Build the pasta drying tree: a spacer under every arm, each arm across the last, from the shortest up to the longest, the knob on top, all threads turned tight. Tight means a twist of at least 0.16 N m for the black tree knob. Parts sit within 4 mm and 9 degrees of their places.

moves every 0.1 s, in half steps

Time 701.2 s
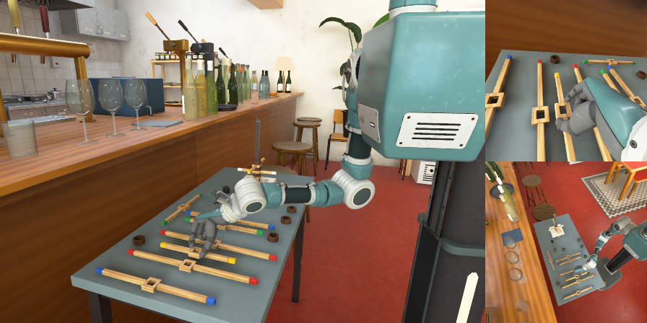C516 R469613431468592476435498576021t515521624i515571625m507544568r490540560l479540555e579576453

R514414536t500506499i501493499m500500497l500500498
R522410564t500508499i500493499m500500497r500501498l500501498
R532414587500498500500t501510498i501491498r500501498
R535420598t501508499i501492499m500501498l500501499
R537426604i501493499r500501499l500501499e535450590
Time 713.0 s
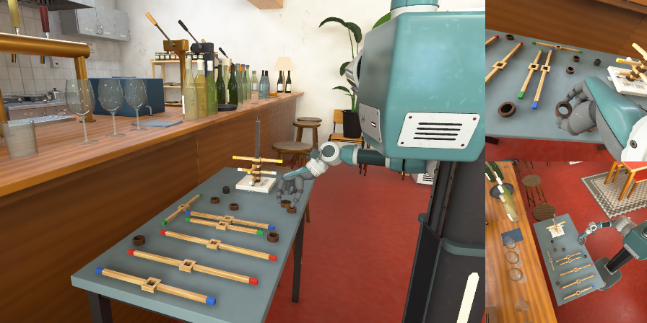C516 R539601487475591467419499559017t515524624i516570625m507543567r490540560l479539554e637551442

R484392571500506500500m500501498
R484398577500506500500i500493499l500501499
R484400579500508500500m500501499r500501499l500501499
R483402581500508500500
R482402584502508499500t501506499
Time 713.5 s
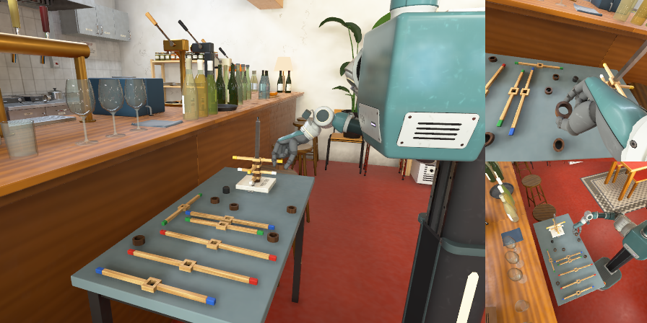C516 R535573509473591469423499564018t515524624i515570626m507545564r490542557l478541552e635545464

R482404586500508500500
R482406586500508500500
R483408588500508500500
R481410590502508499500
R480412593502510499500
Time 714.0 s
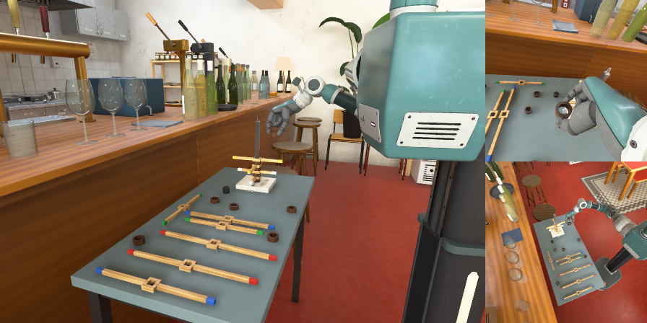C516 R531548533470591471428499570018t516524624i515570626m507545564r490542557l478541552e625535486

R478420600502510499500
R475430604500510500500
R471448612500510500500t501508499i501492498r500501500
R469468614502508499500t501510498i501490497m500500499r500501499e437440559
R472490609502506499500t501512497i501489497l500501499e442444547
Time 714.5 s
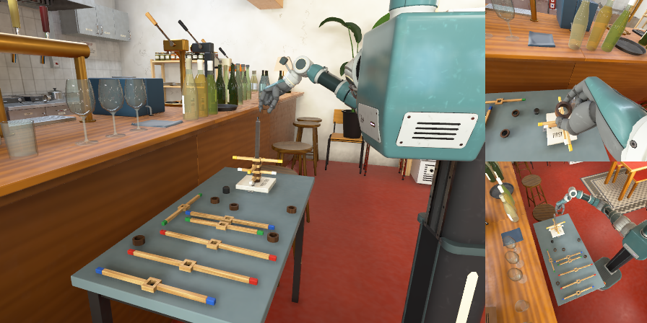C516 R524532562468591472434500575018t516524624i515569625m507545564r490542557l478541552e609521503

R478506593502506499500t502513497i502488497e446454538
R485512566t501515497i502486497e459468524
R492512539t501515496
R498508517
Rt501512497i502487497r499501499
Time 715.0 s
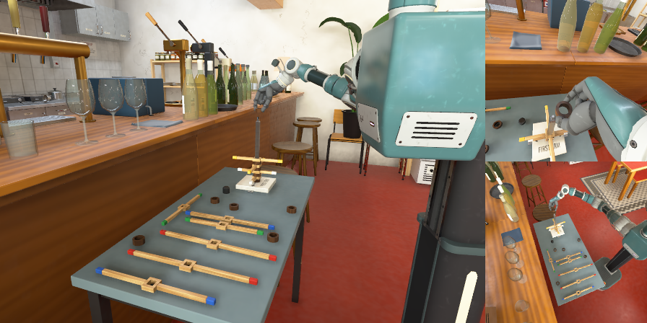C516 R520534578467591473436500577017t516525624i515570625m507545563r490543556l478542551e600513509

Rt500506499i501492498m500501499
Rt500505499i501493498
Rm500500501r500499501
Ri501494499l501499501
R503500495t501507499
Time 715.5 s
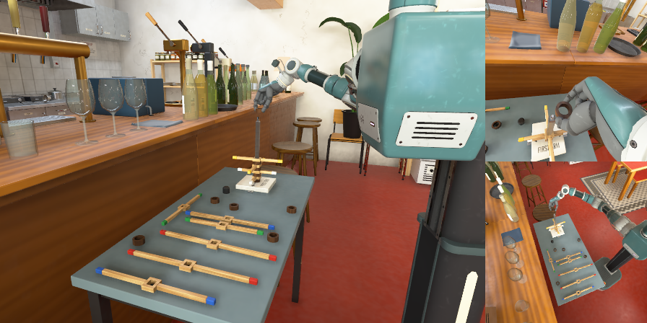C516 R521534578467591474436499577019t516523624i515569625m507545564r490542557l478542551e600514509

hold
hold
hold
R496502487
R494506477
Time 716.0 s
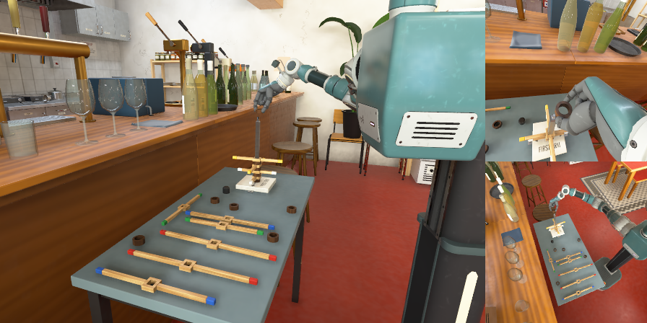C516 R520535576468591474436499577018t516524624i515570625m507545564r490542557l478541552e601514509

R492512471
R491518474
R495528483
R500536492
R501538498
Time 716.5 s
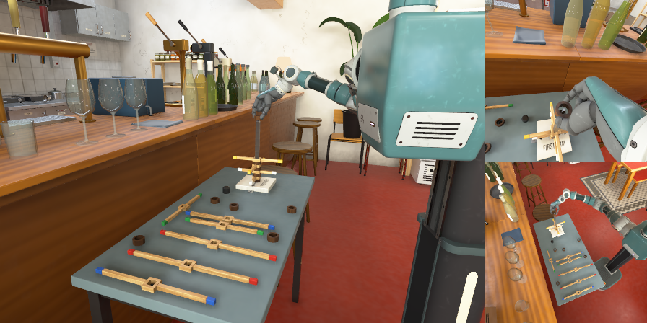C516 R519542573468591474436499577018t516524624i515570625m507545564r490542557l478541552e604518507

R501538498
R501548498e503506497
R501562496
R501576498
R499582498
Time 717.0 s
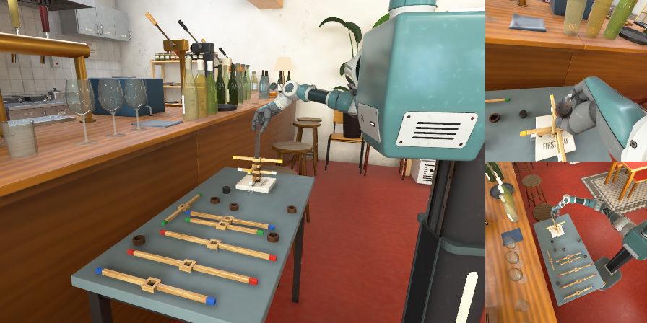C516 R519558573468591474436499577018t516524624i515570625m507545564r490542557l478541552e605521505

R499586498
R501586498
R501582498
R501570498e486522495
R501552498e487516497
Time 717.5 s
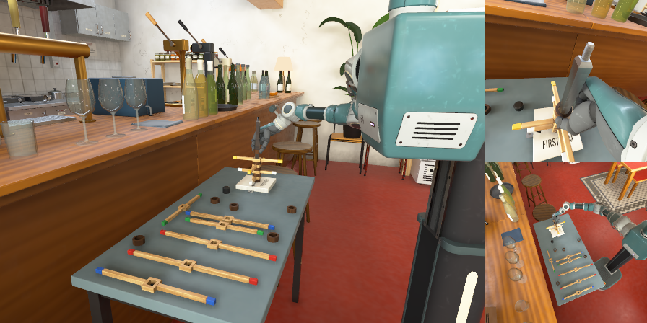C516 R519580572468591474436499576018t516524624i515570625m507545564r490542557l478541552e603528503

R501534496t500505499i500495499e489514497
R501522496t500502500i500498500e489510499
R501516498t500499500i500501500
Rt500499500i500501500
Rt500498500i500502500
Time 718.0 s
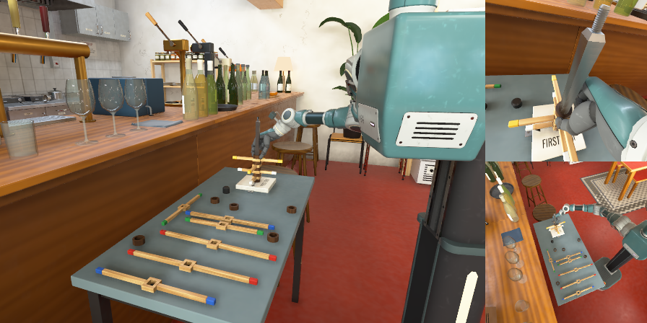C516 R519585572468591474436499577021t516522624i515572625m507545564r490542557l478541552e601530503

R501498496t500497500i500502500
Rt500496500i500504500
Rt500496500m500499505r500500503l500500502
Rm500500506r500499504l500499503
Rt499499500m500500506r500499503
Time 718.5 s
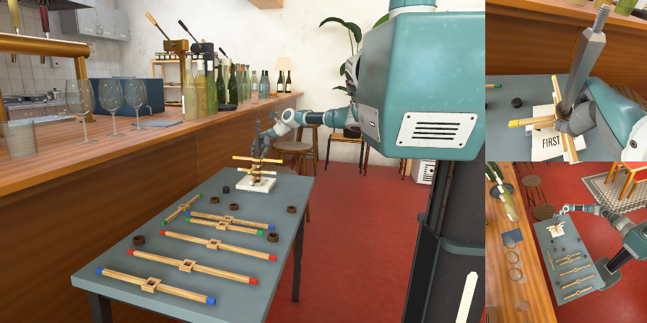C516 R519585572468591474436499576027t516518624i515576625m507544569r490542560l478541554e601530503

R501496498m500499505r500498504l500499502
Rm500499504r500498504l501498503
Rl501499503
Rr500500502
Rl501500502
R504494501t500498500i500502500r500501501l500500502
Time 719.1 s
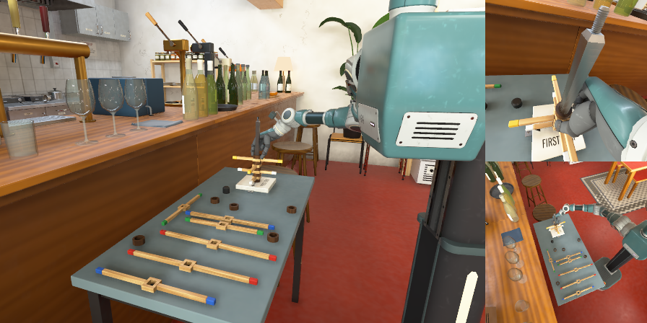C516 R519585572468591474436499576027t515518624i515576625m507543574r490540565l479539558e601530503

R512488507
R528478513t500498500i500502500r500500501
R548472522501498502500
R558472515501494502500
R558480492500492500500
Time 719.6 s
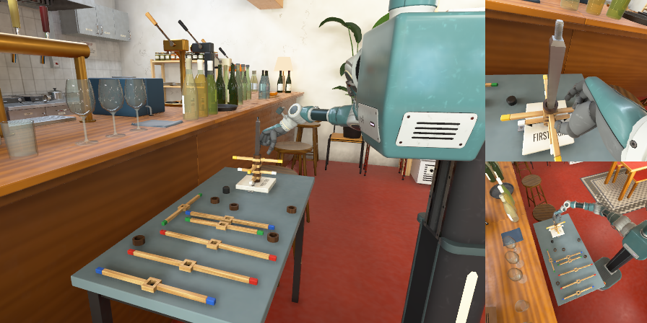C516 R528580577467591473434499575030t515516624i515578625m507543574r490540566l478539560e604529502

R551488459500488500500
R542496428500482500500e553512467
R523502404500476500500e552514463
R500510388500470500500e542518464
R475518380500468500500e527522470
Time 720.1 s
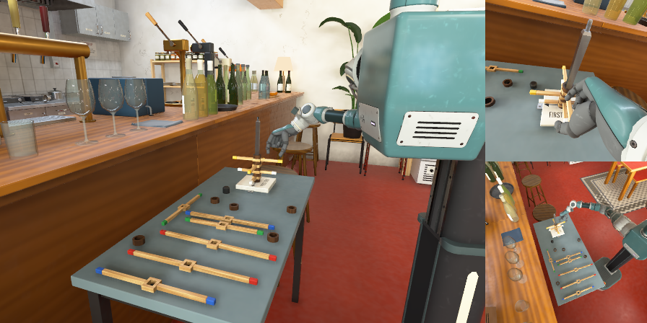C516 R536579557473591468422498562030t515516624i515578625m507543574r490540566l478539560e618533493

R459522381498468499500e513518480
R446524386498468499500e499516490
R436526389500468500500e489514499
R431528392500468500500e479514506
R428528395498468501500e468514513
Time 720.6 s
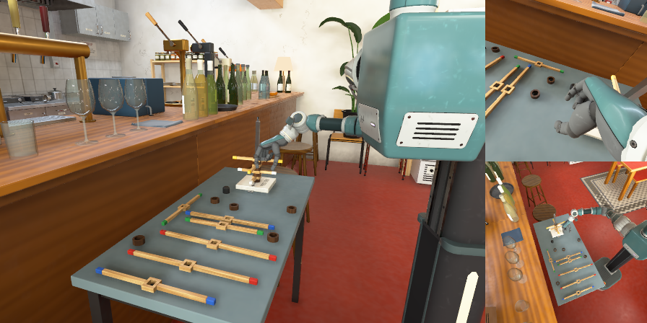C516 R522586528484591462407499537030t515515624i515578625m507543574r490540566l478539560e618537490

R424528398498468501500e457514518
R421530401501470502500e450512522
R420532404501470502500e440514523
R420532404500468500500e429518522
R418532406500468500500
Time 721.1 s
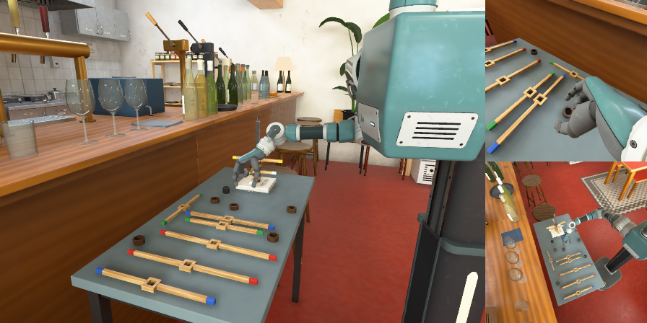C516 R501594502496591459400499508030t515515624i515578625m507543574r490540566l478539560e604540496

R419534408500470500500
R427538414501474502500
R441542423501478502500
R463540440498484501500
R484532463
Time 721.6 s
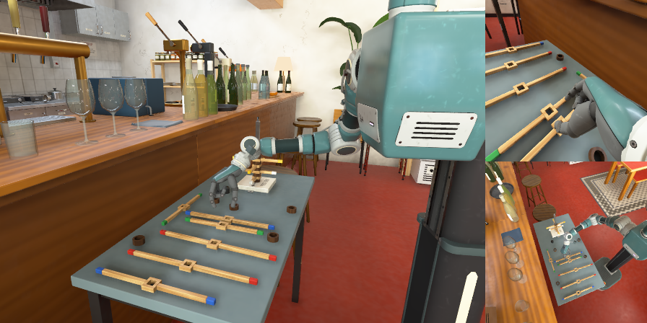C516 R483605481505591458401499485030t515515624i515578625m507543574r490540566l478539560e585549495

R495522481501498502500
hold
hold
R502498499
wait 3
R502498499
hold
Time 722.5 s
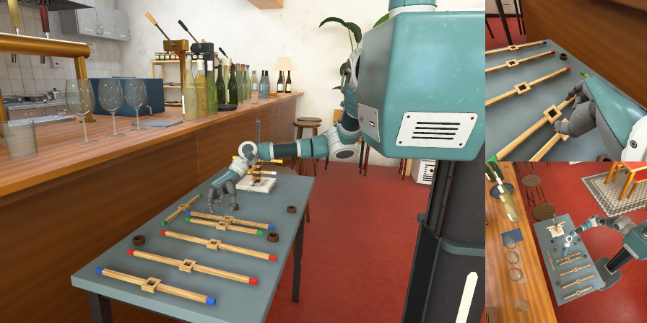C516 R483608479505591458401498484030t515515624i515578625m507543574r490540566l478539560e584551493

hold
hold
R504508491
R507518481
R507530473
R507536471t500504500i500497500
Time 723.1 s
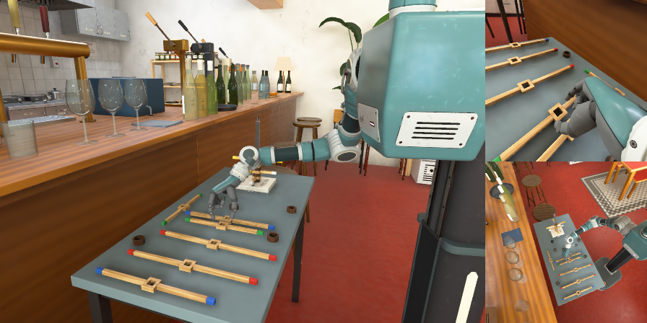C516 R484611476505591458401498484030t515515624i515578625m507543574r490540566l478539560e584553491

R505536480t500506500i500495500
R504528491i500495500
R499514498t500505500i500495500
Rt500501500i500499500
Rt500507499i501494499r500500499l501500499
Rt500513497i502489498m500500497r500500497l501500497
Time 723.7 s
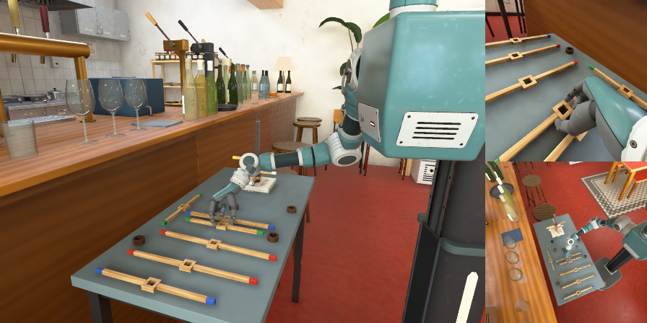C516 R484617474505591458401498484023t516520625i515573625m507543574r490540566l478539560e584555489

Rt500517496i502485497
Rm500500497r500500497l501500497
R501500498t499516497i501485497m500500497r500500497l501501497
R501488498m500500497r500500497
R502472499500502500500i502484497m500500497r500500497l500500498
